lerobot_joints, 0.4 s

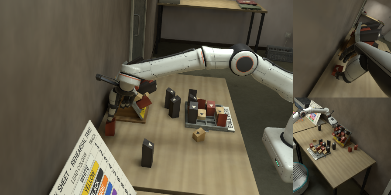R joints -2 56 51 -64 78 91, 869 -105 108, 26 0 -96, 0 -100 0, 54, tips 21 29 177, 34 104 178, 9 104 178, -14 57 93, -30 56 85. Torso joints 508. Base. Camera 698 1163 814, 1 -90 -44, -100 -4 6
{"j1.pos": -2.3, "j2.pos": 56.4, "j3.pos": 51.0, "j4.pos": -64.0, "j5.pos": 78.0, "j6.pos": 91.0, "grip.pos": 39, "thumb_x.pos": 21.2, "thumb_y.pos": 29.2, "thumb_z.pos": 176.9, "index_x.pos": 34.0, "index_y.pos": 104.0, "index_z.pos": 178.5, "middle_x.pos": 8.9, "middle_y.pos": 104.1, "middle_z.pos": 178.0, "ring_x.pos": -13.7, "ring_y.pos": 57.3, "ring_z.pos": 93.4, "little_x.pos": -30.2, "little_y.pos": 55.6, "little_z.pos": 84.5, "t1.pos": 508.1, "forward.pos": 0.0, "left.pos": 0.0, "turn_left.pos": 0.0}

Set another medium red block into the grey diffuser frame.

{"j1.pos": -2.4, "j2.pos": 57.8, "j3.pos": 52.6, "j4.pos": -64.3, "j5.pos": 75.4, "j6.pos": 94.3, "grip.pos": 40, "thumb_x.pos": 21.4, "thumb_y.pos": 28.9, "thumb_z.pos": 176.9, "index_x.pos": 33.9, "index_y.pos": 104.2, "index_z.pos": 178.5, "middle_x.pos": 8.8, "middle_y.pos": 104.3, "middle_z.pos": 178.0, "ring_x.pos": -13.8, "ring_y.pos": 57.2, "ring_z.pos": 93.6, "little_x.pos": -30.1, "little_y.pos": 55.3, "little_z.pos": 83.8, "t1.pos": 508.2, "forward.pos": -0.2, "left.pos": -0.2, "turn_left.pos": 0.0}
